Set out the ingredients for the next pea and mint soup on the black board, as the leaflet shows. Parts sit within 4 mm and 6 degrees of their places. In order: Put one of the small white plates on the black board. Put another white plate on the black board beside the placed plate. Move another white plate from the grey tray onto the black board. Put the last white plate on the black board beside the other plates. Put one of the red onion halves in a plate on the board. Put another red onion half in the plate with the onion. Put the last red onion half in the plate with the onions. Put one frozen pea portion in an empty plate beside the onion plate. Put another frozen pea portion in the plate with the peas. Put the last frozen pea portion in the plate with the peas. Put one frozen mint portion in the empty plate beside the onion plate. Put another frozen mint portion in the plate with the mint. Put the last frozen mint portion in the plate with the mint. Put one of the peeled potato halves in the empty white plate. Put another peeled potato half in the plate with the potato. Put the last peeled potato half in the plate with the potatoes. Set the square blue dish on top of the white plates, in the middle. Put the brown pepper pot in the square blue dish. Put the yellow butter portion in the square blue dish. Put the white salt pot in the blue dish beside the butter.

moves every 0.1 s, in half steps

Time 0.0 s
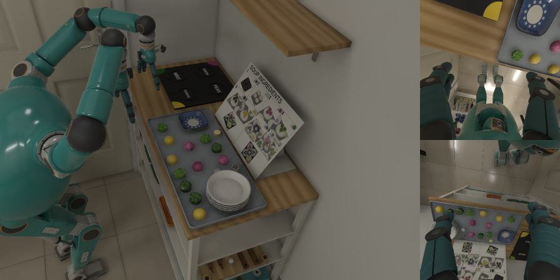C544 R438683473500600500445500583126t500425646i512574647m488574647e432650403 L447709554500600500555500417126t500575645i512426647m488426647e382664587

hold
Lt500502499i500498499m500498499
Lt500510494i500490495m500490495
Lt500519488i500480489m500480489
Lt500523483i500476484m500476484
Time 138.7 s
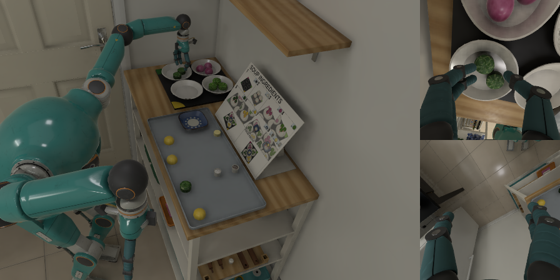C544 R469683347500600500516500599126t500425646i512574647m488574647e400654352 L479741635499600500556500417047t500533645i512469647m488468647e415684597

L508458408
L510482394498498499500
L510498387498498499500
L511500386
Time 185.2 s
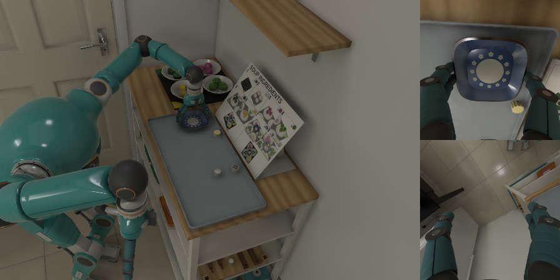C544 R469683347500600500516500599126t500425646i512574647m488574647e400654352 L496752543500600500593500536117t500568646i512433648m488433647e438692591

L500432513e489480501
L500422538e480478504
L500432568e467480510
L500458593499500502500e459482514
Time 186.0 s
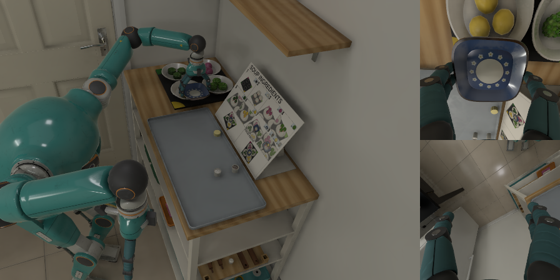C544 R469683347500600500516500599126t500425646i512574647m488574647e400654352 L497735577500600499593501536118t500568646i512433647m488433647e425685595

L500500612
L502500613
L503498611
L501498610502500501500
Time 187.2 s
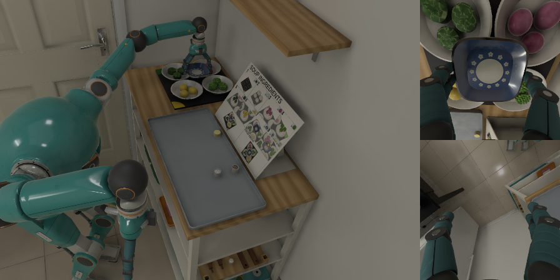C544 R469683347500600500516500599126t500425646i512574647m488574647e400654352 L498737622500600500593500536118t500568646i512433647m488433647e430689594

hold
L501516498504500499500
L503532499507500498500
L503534499507500498500
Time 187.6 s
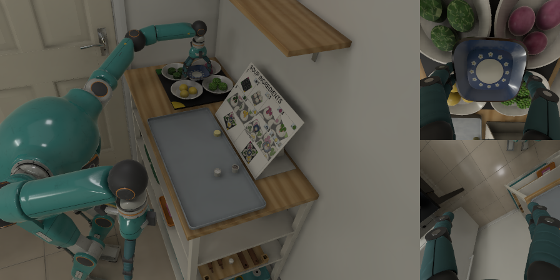C544 R469683347500600500516500599126t500425646i512574647m488574647e400654352 L499742622500600503593498536118t500568646i512433647m488433647e429688594

L501524498505502497500
L500514500
L500504500503500499500i500506501m500507502
hold
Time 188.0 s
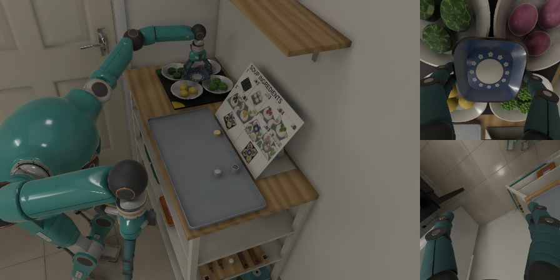C544 R469683347500600500516500599126t500425646i512574647m488574647e400654352 L499744622502600506593496536118t500568646i512433647m488433647e427688595

hold
L500500500t500493502i500504501m500506502
Lt500498501i500502501m500502501
Lt500501500i500499500m500499500
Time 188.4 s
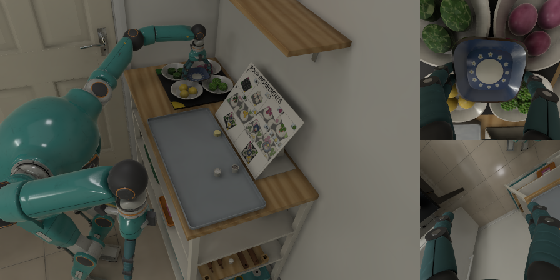C544 R469683347500600500516500599126t500425646i512574647m488574647e400654352 L499744622502600506593496536119t500569646i512432647m488432647e427688595

Lt500502500i500498500m500498500
Lt500503500i500497500m500497500
Lt500503500i500496500m500497500
Lt500503500i500498500m500497500
Li500499500
L500498500498500499500
L500482500496500501500
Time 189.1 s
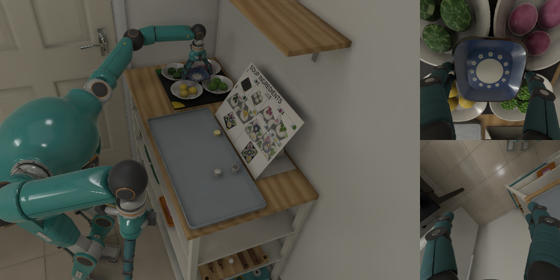C544 R469683347500600500516500599126t500425646i512574647m488574647e400654352 L499744622502600505593497535126t500574646i512428647m488427647e427688595

L500464500493500502500
L500456500493500502500
L500460500493500502500i500499500
L500476500
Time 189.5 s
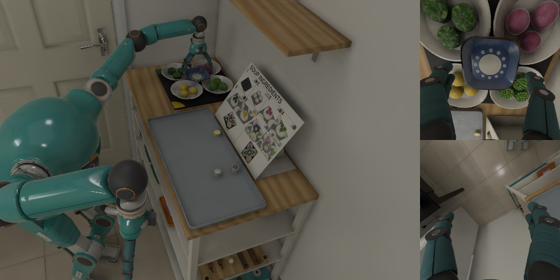C544 R469683347500600500516500599126t500425646i512574647m488574647e400654352 L499735622501600500593500536126t500574646i512427647m488427647e430688594

hold
hold
hold
L504500474500496500500t500492500i500508500m500508500
L508498444500490500500t500489500i500512500m500512500
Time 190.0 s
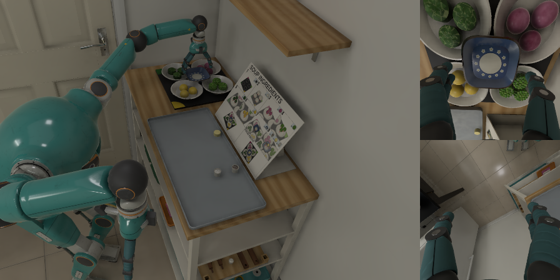C544 R469683347500600500516500599126t500425646i512574647m488574647e400654352 L499735621500600500593500536126t500574646i512427647m488428647e430688594

L510498419500486500500t500490499i500511499m500511499
L513500405500484500500t500492499i500510499m500510499
L516500396500484500500t500493500i500511500m500511500
L517500392500482500500t500494500i500512500m500512500
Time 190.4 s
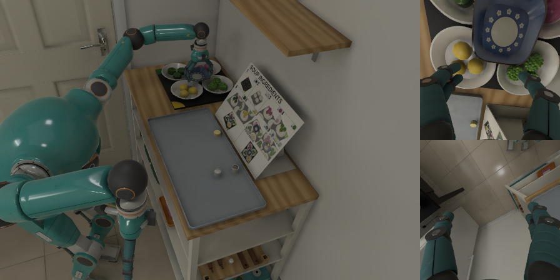C544 R469683347500600500516500599126t500425646i512574647m488574647e400654352 L501735601500600500589499547099t500560646i512443646m488444646e427687594

L515500391498482499500t500494500i500513500m500513500
L515500393498482499500t500493500i500512500m500512500
L514500395498482499500t500492500i500512500m500512500
L517502394497482501500t500492500i500512500m500512500
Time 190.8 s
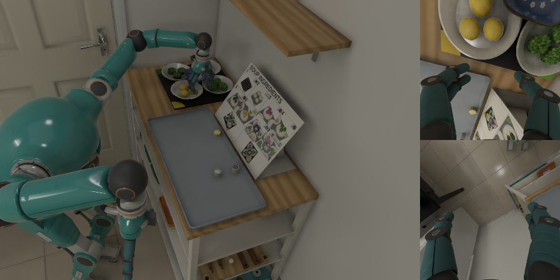C544 R469683347500600500516500599126t500425646i512574647m488574647e400654352 L504735577501600500582499558076t500552646i512458647m488459647e432688593

L519500394497482501500t500491500i500512500m500512500
L521500393500482500500t500491500i500505500m500505500e554514476
L527500395500482500500t500491500i500505500m500505500
L532500397500482500500t500489500i500504500
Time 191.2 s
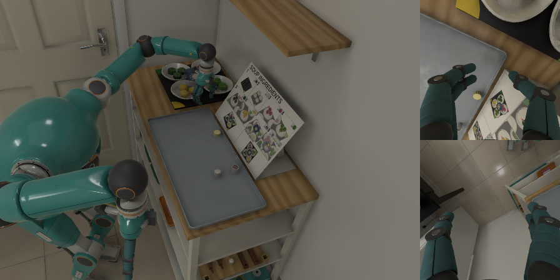C544 R469683347500600500516500599126t500425646i512574647m488574647e400654352 L508735555500600501573499568056t500541646i512468647m488468647e443692588

L536502398498482499500t500496500i500501500m500501500
L540502400498482499500t500497499i500504499m500505499
L541500402500482500500t500496500i500501500m500501500
L541500402500482500500t500497500i500501500m500501500
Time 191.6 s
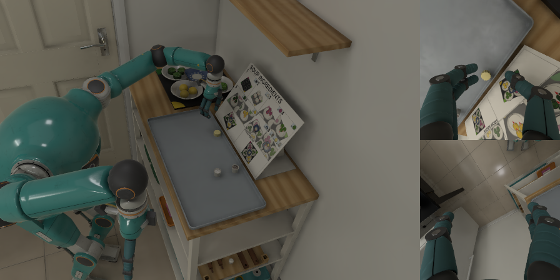C544 R469683347500600500516500599126t500425646i512574647m488574647e400654352 L516735533500600500564500577046t500535645i512471646m488472646e459696576

L542502400500484500500t500494499i500504500m500503500
Re500500500 L542502400498484499500t500499500i500501500m500501500e555490424
L541500402500482500500t500495499i500503499m500503499e548484421
L541498402500482500500t500499500i500498500m500498500e546488412
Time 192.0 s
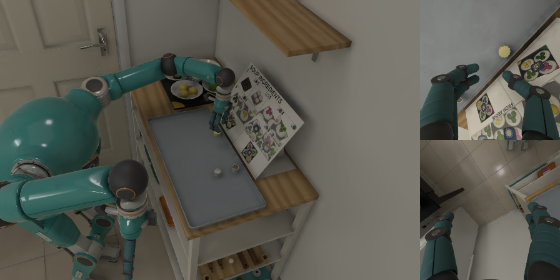C544 R469683347500600500516500599126t500425646i512574647m488574647e400654352 L524735514500600500555500584041t500531645i512473646m488473646e471696559

L542502400500484500500e542496406
L542502400499484497500e540498400
L539502401501482498500
L538502405500482500500
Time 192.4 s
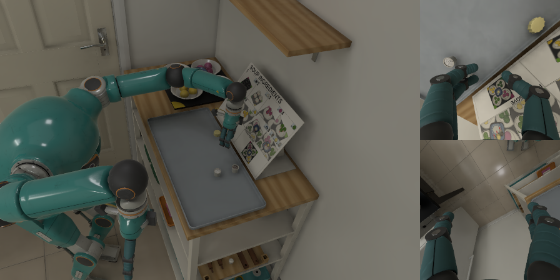C544 R469683347500600500516500599126t500425646i512574647m488574647e400654352 L533735490499600500542500591041t500530645i512471646m488472646e479695538

L535510415500484500500
L531518428499488497500
L522526455499490497500
L512532477501492498500
